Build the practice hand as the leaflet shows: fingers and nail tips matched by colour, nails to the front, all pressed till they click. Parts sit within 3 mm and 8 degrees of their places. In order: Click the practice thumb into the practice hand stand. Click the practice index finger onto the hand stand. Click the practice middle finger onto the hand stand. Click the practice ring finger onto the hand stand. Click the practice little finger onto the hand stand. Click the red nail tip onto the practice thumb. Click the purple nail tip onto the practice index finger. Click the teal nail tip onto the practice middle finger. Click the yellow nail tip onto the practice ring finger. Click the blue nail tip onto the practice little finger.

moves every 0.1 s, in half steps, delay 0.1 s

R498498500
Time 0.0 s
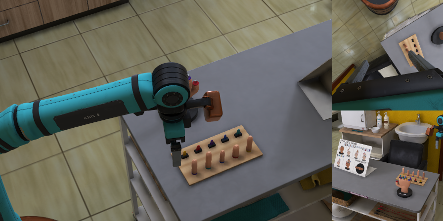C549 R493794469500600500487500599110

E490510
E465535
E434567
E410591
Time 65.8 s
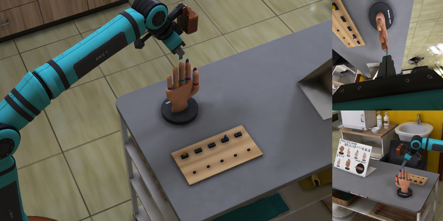C549 R499807571537590522449500586000

hold
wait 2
R499502497
R499506497
R499510497
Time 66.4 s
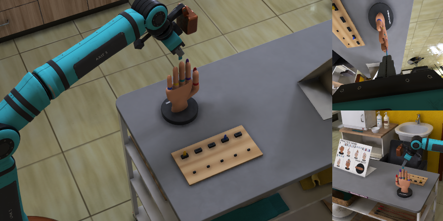C549 R499808571537590522449500586000

R499512497
R499512497
R500514496
R499514495
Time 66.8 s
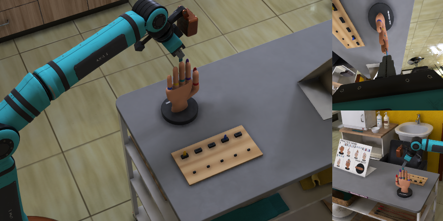C549 R499810571537590522449500586000

R499512495
R498512496
R498512499
R498514499
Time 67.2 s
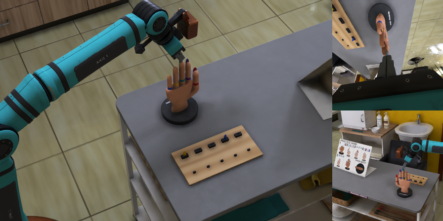C549 R499812571537590522449500586000

R498516499
R498518499
hold
hold
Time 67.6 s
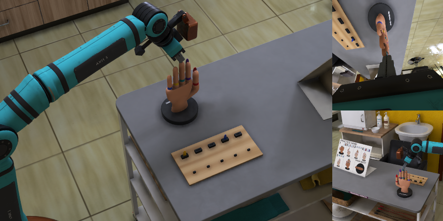C549 R499814571538590522449500586000

hold
R498502499
R498498499499500502515
hold
hold
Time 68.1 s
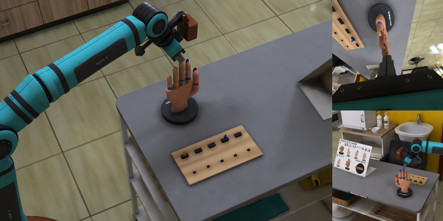C549 R500814571537590522449500586015

hold
R498490496
R498468492
R500450481
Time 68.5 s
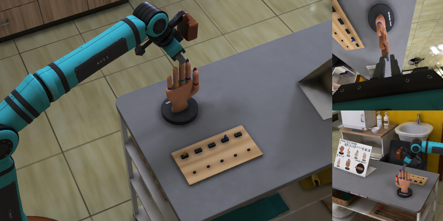C549 R499813571537590522449500586015

R499474451500502500500
R500516418500504500500
R499556395500506500500
R500576384499506502500
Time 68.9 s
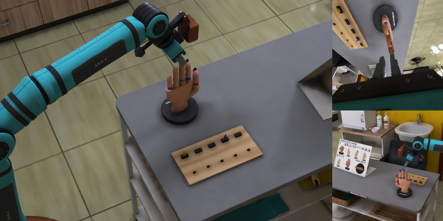C549 R500813561537590521450500587015

R500584383499506502500
R500586381499506502500
R500586379499508502500
R499586379499508502500
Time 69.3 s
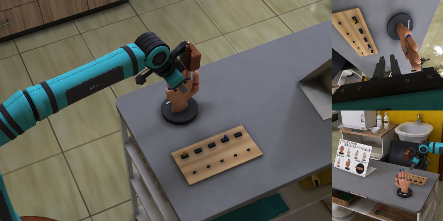C549 R500827543537591520453500588015

R499588382497508501500
R500592387497508501500
R499602399
R499610415
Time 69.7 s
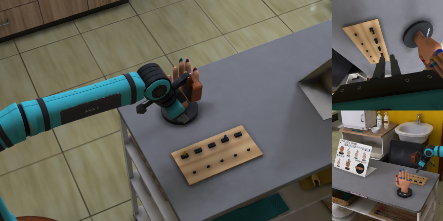C549 R501841526537591518457500590015

R499608437
R498594457
R497562474
R497532488
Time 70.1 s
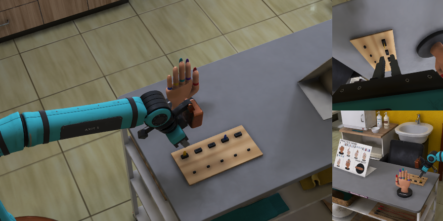C549 R501857517537591518457500590015

hold
hold
hold
hold
R498514499
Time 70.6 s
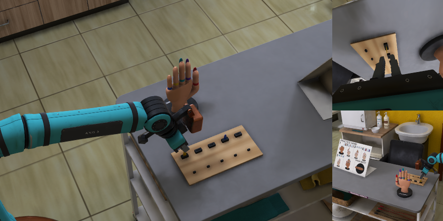C549 R501858517537591517457500590015

R498530499
R498540499
R498536499
R498524499
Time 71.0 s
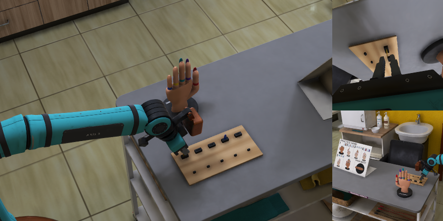C549 R501864517537591517457500590015

hold
hold
R498500499500502500485
hold
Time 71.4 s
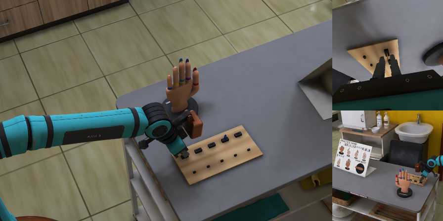C549 R501865517537591517458500591005

hold
hold
R498496499
R498488499
R498472499
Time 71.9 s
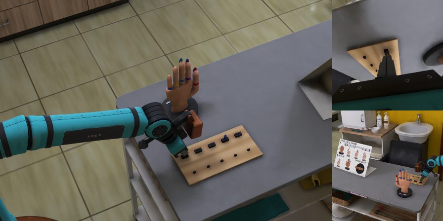C549 R501865517537591517458500591000

R498442499
R498414499
R498384508
R496364518
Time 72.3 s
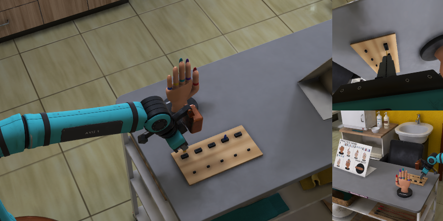C549 R501854517537591517458500591000

R493358539500496500500
R491360558500494500500
R487370580500492500500
R486380595500492500500
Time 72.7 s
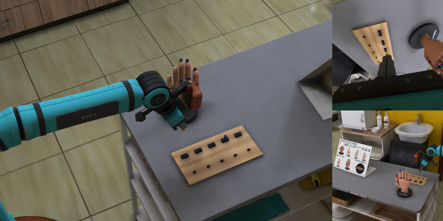C549 R500833525537591518456500590000

R483388607500492500500
R484394613502492501500
R483398615502492501500
R483402618503490499500
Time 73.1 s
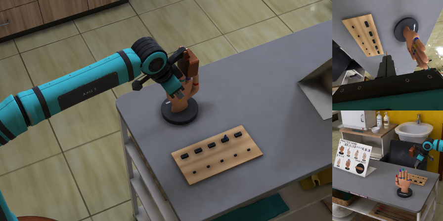C549 R498816542536591519452500588000

R481418626
R480442631501494498500
R484484613500496500500
R487518585
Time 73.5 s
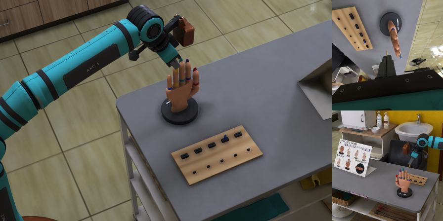C549 R495806562536591520449501586000

R492526549
hold
R496506507
hold
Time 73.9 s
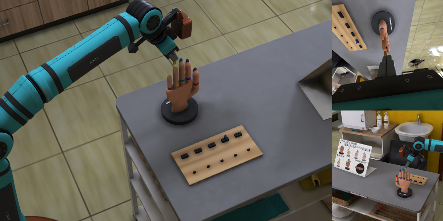C549 R494809568536591521449501586000

hold
hold
hold
R498502496
R498506496
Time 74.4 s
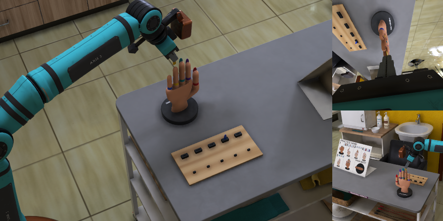C549 R494810568535591521449500586000

R498510496
R498512496
R500512496
R500512496
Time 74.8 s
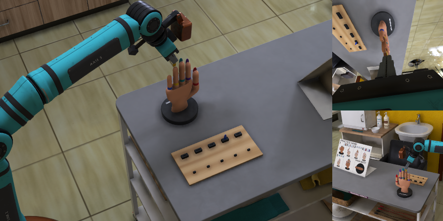C549 R494812568535591521449500586000

R500512496
R499512495
R498512496
R498512496
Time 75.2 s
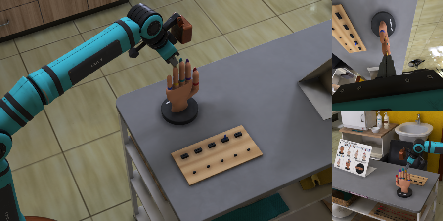C549 R494814568535591521449500586000

R499516497
R499516497
R501518498
hold
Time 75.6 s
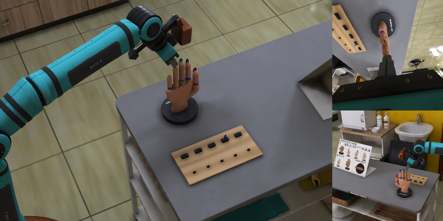C549 R494816568536591521449500586000

hold
hold
R498502499
R498498499500500500515
hold
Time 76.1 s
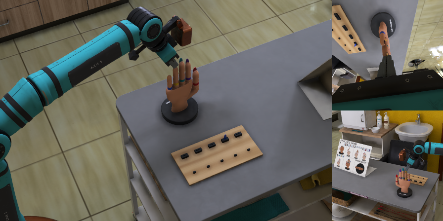C549 R494816568536591521449500586011

hold
hold
R498490496
R500464493
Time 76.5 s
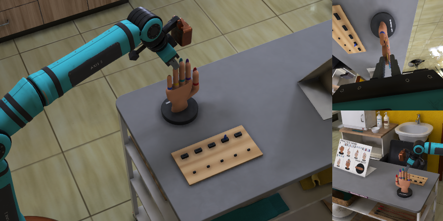C549 R494816568536591521449500586015

R507440485
R527440455
R549464427500502500500
R569512416500504500500
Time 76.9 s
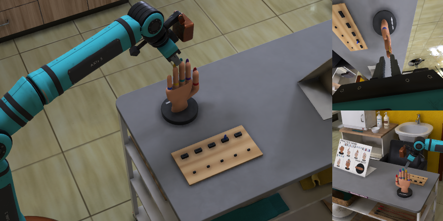C549 R498809563536591521449500586015

R576556420500506500500
R579588428500506500500
R579602435501508498500
R578608436501508498500
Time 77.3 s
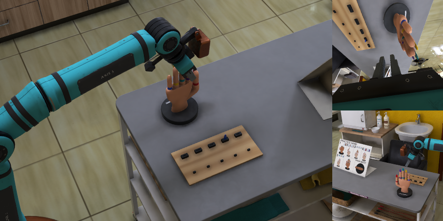C549 R510820551536591520451500587015

R578610438499508497500
R577610437499508497500
R577610439
R576612440501508498500
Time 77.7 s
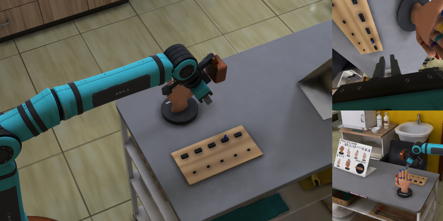C549 R523837542537591519455500589015

R570612441
R558602451
R543590461
R525558474
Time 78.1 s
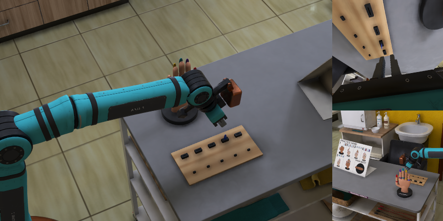C549 R533854534538591518457500590015

R513530486
hold
hold
hold
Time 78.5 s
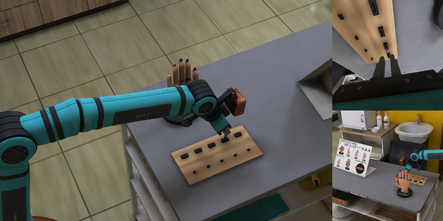C549 R535858533538591518457500590015

hold
R498514499500502500500
R496530498
R496540498
R496536498
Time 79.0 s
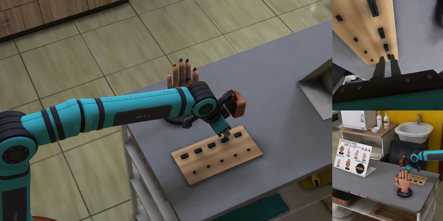C549 R535862533538591518458500591015

R498522499
hold
hold
R498500499500500500485
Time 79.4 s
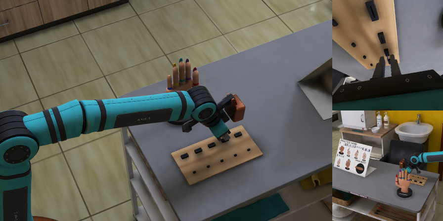C549 R535865533538591518458500591015

hold
hold
hold
R499496497
R499486497
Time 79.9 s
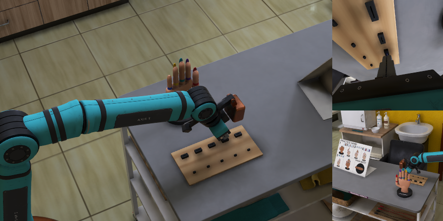C549 R535865533538591518458500591000

R499472497
R496442498
R496414500
R486386507
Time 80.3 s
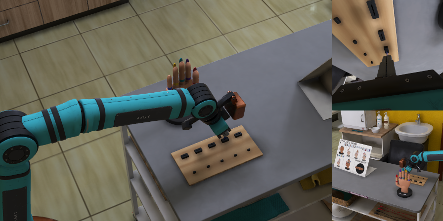C549 R535859533538591518458500591000

R475370517
R455368530500496500500
R439372542500494500500
R420384553500492500500
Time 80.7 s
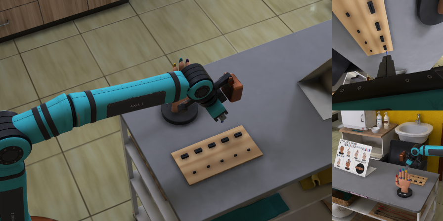C549 R529839537538591518457500590000

R409394561500492500500
R402404568500492500500
R398408569500490500500
R396410570500490500500
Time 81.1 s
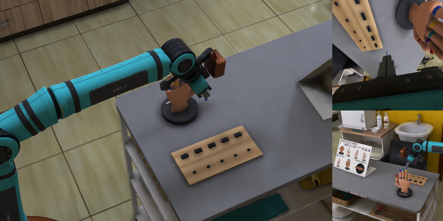C549 R515824547538591519453501588000

R394416571502492501500
R389430573502494501500
R389452575502494501500
R404490563
